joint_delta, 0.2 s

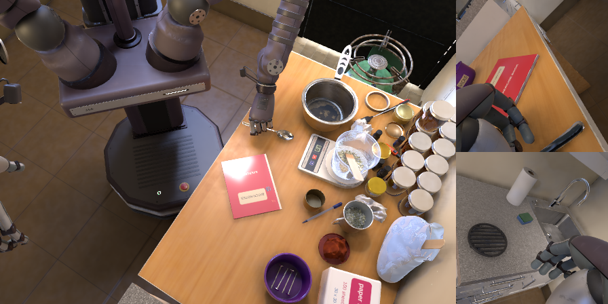R joints -17 3 3 107 -40 46 36, 577 -194 1258, 0 0 -100, 100 0 0, 114, tips 15 -24 137, 21 109 141, 4 109 141, -13 110 136, -28 111 118. L joints 106 43 50 144 0 -11 -115, 264 374 763, 10 14 -98, -81 58 0, 8, tips 16 -24 121, 16 -60 122, 7 -35 80, -8 -32 70, -22 -32 63. Torso joints 587. Camera 851 97 1833, -43 12 -89, 25 97 1

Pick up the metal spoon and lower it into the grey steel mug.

L497531483490522487453500t500500500i500501500m500500500r500500500l500500500
